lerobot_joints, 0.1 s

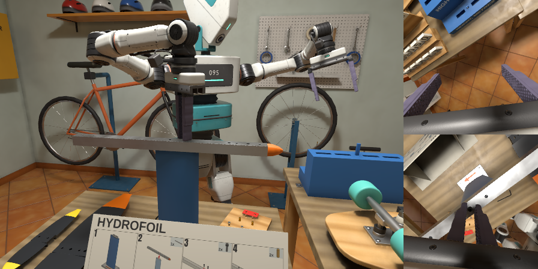R joints 116 47 -106 85 -73 94 119, 506 -293 403, 0 0 -100, -99 -13 0, 16. L joints 126 72 -97 108 -87 99 -25, 458 392 481, 34 8 -94, -80 -50 -33, 128. Torso joints 376. Base. Camera 1102 -547 588, -86 44 -27, 46 89 1
{"right_j1.pos": 115.7, "right_j2.pos": 47.3, "right_j3.pos": -106.2, "right_j4.pos": 85.5, "right_j5.pos": -72.9, "right_j6.pos": 94.3, "right_j7.pos": 118.9, "right_grip.pos": 13, "left_j1.pos": 125.5, "left_j2.pos": 72.4, "left_j3.pos": -96.9, "left_j4.pos": 108.0, "left_j5.pos": -86.7, "left_j6.pos": 98.6, "left_j7.pos": -24.6, "left_grip.pos": 100, "t1.pos": 376.5, "forward.pos": 0.0, "left.pos": 0.0, "turn_left.pos": 0.0}

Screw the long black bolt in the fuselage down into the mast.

{"right_j1.pos": 113.5, "right_j2.pos": 47.6, "right_j3.pos": -103.1, "right_j4.pos": 85.4, "right_j5.pos": -74.5, "right_j6.pos": 95.8, "right_j7.pos": 89.3, "right_grip.pos": 13, "left_j1.pos": 125.5, "left_j2.pos": 72.4, "left_j3.pos": -96.9, "left_j4.pos": 108.1, "left_j5.pos": -86.7, "left_j6.pos": 98.6, "left_j7.pos": -24.6, "left_grip.pos": 100, "t1.pos": 376.4, "forward.pos": 0.1, "left.pos": 0.0, "turn_left.pos": 0.0}
